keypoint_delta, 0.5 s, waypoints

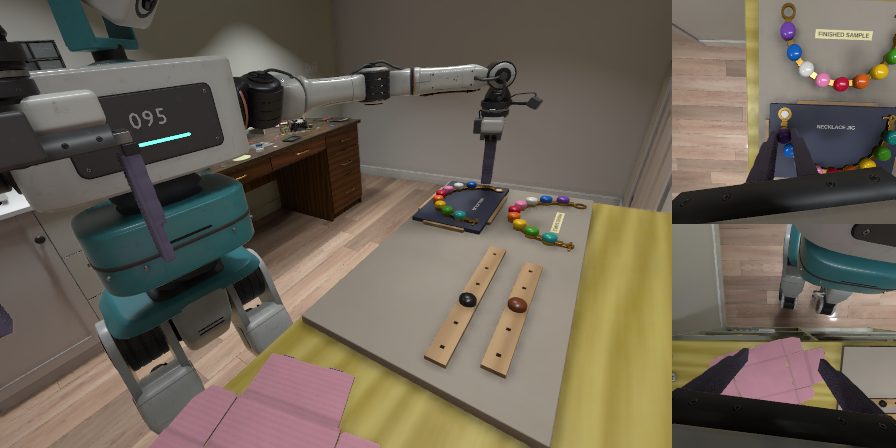R -260 168 250, 0 100 0, 72 0 69, 128. L 384 337 833, 0 100 0, -46 0 -89, 24. Base. Camera 1221, -5 47 88, 99 10 0

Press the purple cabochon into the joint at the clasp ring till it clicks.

L500508500511501521488501478 B500500500
